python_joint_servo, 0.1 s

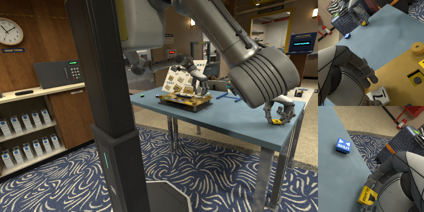R joints -12 44 -25 110 -4 -79 93, 419 -479 869, 0 0 -100, 55 -83 0, 27, tips 15 30 134, 26 73 135, 7 73 135, -11 47 60. L joints 34 24 -61 108 50 -63 -15, 466 -59 931, 0 0 -100, -3 100 0, 31, tips 15 -26 134, 26 -73 136, 7 -75 136, -11 -44 66. Torso joints 919. Base. Camera -355 -594 1196, 62 71 -33, 73 -68 -9
right.servo_j([-0.202, 0.767, -0.437, 1.928, -0.078, -1.373, 1.628])
right.gripper.move(0.027)
right.move_thumb(0.015, 0.030, 0.134)
right.move_index(0.026, 0.073, 0.135)
right.move_middle(0.007, 0.073, 0.135)
right.move_ring(-0.011, 0.047, 0.060)
left.servo_j([0.585, 0.420, -1.069, 1.892, 0.877, -1.101, -0.267])
left.gripper.move(0.031)
left.move_thumb(0.015, -0.026, 0.134)
left.move_index(0.026, -0.073, 0.136)
left.move_middle(0.007, -0.075, 0.136)
left.move_ring(-0.011, -0.044, 0.066)
torso.move(0.919)
base.move(0.000, 0.000, 0.000)

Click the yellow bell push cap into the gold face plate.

right.gripper.move(0.012)
right.move_thumb(0.015, 0.049, 0.129)
right.move_index(0.025, 0.063, 0.133)
right.move_middle(0.006, 0.063, 0.132)
right.move_ring(-0.011, 0.046, 0.060)
left.servo_j([0.591, 0.421, -1.066, 1.902, 0.881, -1.111, -0.259])
left.gripper.move(0.012)
left.move_thumb(0.017, -0.037, 0.134)
left.move_index(0.026, -0.064, 0.135)
left.move_middle(0.007, -0.064, 0.135)
left.move_ring(-0.011, -0.043, 0.071)
